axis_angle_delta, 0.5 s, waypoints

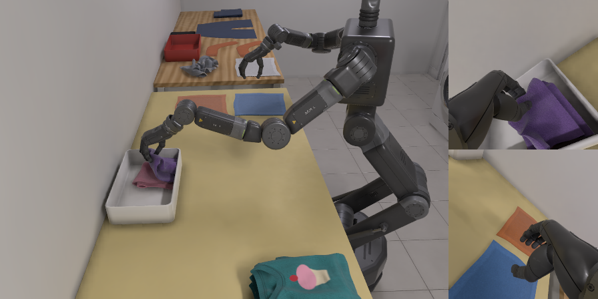R 478 -181 183, 8 4 -100, 90 43 9, 51, tips 15 14 124, 21 79 126, 4 80 125, -12 80 122, -28 82 109. L 657 473 106, 14 5 -99, -93 -35 -15, 2, tips 21 -42 123, 19 -61 127, 4 -56 126, -13 -50 122, -27 -51 110. Base. Camera 32 1433 823, 29 -80 -53, -94 -33 -3

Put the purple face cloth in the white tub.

right position: 0.0 0.0 0.0; rotation: 0.97 0.24 0.04 0.1; index: 0.0 0.0 0.0; middle: 0.0 0.0 0.0; ring: 0.0 0.0 0.0; little: 0.0 0.0 0.0
left position: 3.1 1.2 -3.3; rotation: -0.14 0.98 0.14 1.6; gripper: 0.0; thumb: 0.0 -3.1 -1.7; index: 0.1 2.6 -1.1; middle: 0.1 1.1 -0.6; ring: 0.0 0.2 0.0; little: 0.0 0.1 0.0
base: 0.0 0.0 0.0
